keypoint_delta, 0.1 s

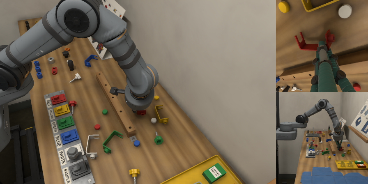R 18 639 573, -3 91 42, 56 37 -74, 7. Base. Camera 672, 3 69 73, 100 -4 0

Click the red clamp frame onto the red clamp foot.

R501460500495502495484498505 B500500500
